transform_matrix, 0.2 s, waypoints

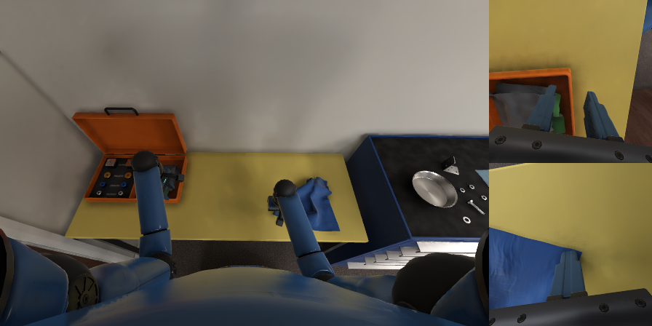R 404 -143 14, 0 0 -100, -3 100 0, 0. L 446 313 127, 0 0 -100, -96 26 0, 42. Base. Head 0 57. Camera 99 0 887, 54 0 -84, 0 -100 0
right matrix: -1.000 -0.028 0.003 0.404 -0.028 1.000 -0.004 -0.143 -0.002 -0.004 -1.000 0.014; gripper: 0.000
left matrix: -0.262 -0.965 0.004 0.446 -0.965 0.262 0.000 0.313 -0.001 -0.004 -1.000 0.127; gripper: 0.042
base: 0.000 0.000 0.000
head: 0.000 1.001

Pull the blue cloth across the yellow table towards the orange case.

right matrix: -0.999 -0.045 0.001 0.403 -0.045 0.999 -0.002 -0.118 -0.001 -0.002 -1.000 0.011
left matrix: -0.265 -0.964 0.004 0.447 -0.964 0.265 0.001 0.312 -0.001 -0.003 -1.000 0.127
